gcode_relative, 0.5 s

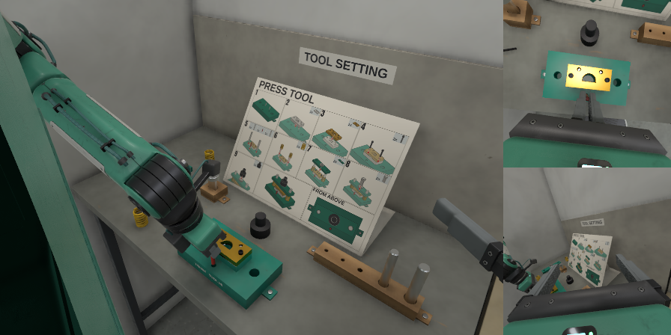R 526 -18 316, 39 92 -7, 92 -40 -5, 110. L 329 301 79, 37 7 -93, 20 -98 0, 7. Base. Camera 150 -91 555, 47 68 -56, 82 -57 0

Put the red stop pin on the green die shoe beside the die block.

T1 G91 G1 X-0.3 Y-0.3 Z0.2
T2 G91 G1 X0.0 Y0.2 Z-11.5 A0.0 B0.0 C0.0 S0.2
